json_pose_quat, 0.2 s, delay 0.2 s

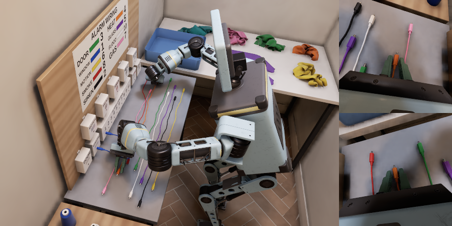R 573 -392 816, -1 -64 -77, -100 1 0, 20. L 570 342 816, -2 65 -76, 100 3 0, 19. Base. Camera 249 1095 1975, 10 -72 -69, -97 -22 9
{"right": {"position": [0.573, -0.392, 0.816], "rotation": [0.242, 0.661, -0.668, 0.239], "gripper": 0.020}, "left": {"position": [0.570, 0.342, 0.816], "rotation": [0.248, -0.653, -0.673, -0.244], "gripper": 0.019}, "base": [0.000, 0.000, 0.000]}

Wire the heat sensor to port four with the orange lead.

{"right": {"position": [0.573, -0.391, 0.813], "rotation": [0.241, 0.662, -0.669, 0.239], "gripper": 0.000}, "left": {"position": [0.570, 0.342, 0.814], "rotation": [0.244, -0.655, -0.673, -0.241], "gripper": 0.000}}
